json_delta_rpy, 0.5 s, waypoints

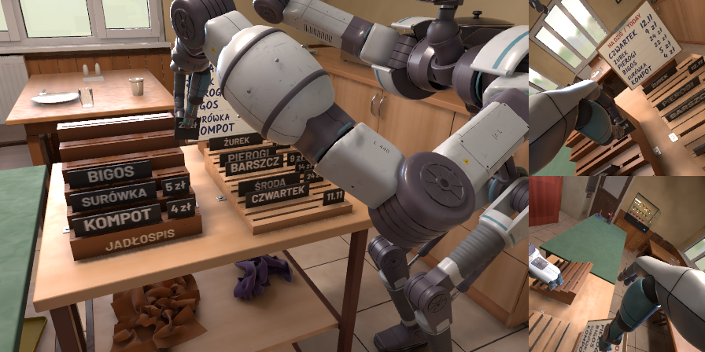R 722 -221 511, 0 0 -100, 100 0 0, 119, tips 21 -14 152, 30 130 154, 6 130 155. L 802 6 216, 16 -12 -98, -9 99 -13, 0, tips 22 -46 153, 33 -67 154, 9 -65 154. Base. Camera 889 829 454, -28 -86 -42, -95 30 1

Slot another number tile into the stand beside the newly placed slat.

{"right": {"position": {"x": 0.7, "y": -0.2, "z": -0.2}, "thumb": {"thumb_x": 0.0, "thumb_y": 0.1, "thumb_z": 0.0}}, "left": {"position": {"x": 44.9, "y": 34.1, "z": -29.8}, "rotation": {"roll": 0.7, "pitch": -0.7, "yaw": 0.0}, "thumb": {"thumb_x": 1.0, "thumb_y": -22.0, "thumb_z": -9.0}, "index": {"index_x": -1.7, "index_y": 9.8, "index_z": -4.0}, "middle": {"middle_x": -1.1, "middle_y": 10.8, "middle_z": -4.8}}, "base": {"forward": 0.0, "left": 0.2, "turn_left": 0.0}}
